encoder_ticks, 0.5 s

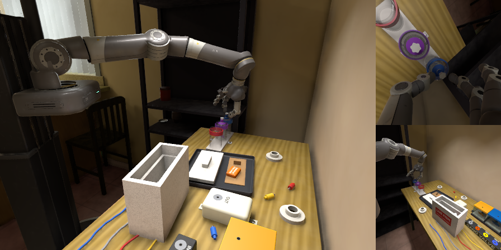R joints -26 81 -49 37 -81 -99 96, 777 244 137, -11 32 -94, -29 90 34, 31, tips 0 -19 175, 30 101 173, 0 35 178, -30 102 173. Torso joints 856. Base. Camera 477 -831 478, 7 93 -35, 100 -8 -1
1754,2966,1495,2473,1125,923,3141,31,0,-19,175,30,101,173,0,35,178,-30,102,173,856,0,0,2048

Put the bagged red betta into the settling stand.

1749,2942,1494,2502,1122,906,3117,45,0,-35,176,30,124,157,0,33,178,-30,124,157,856,0,0,2048
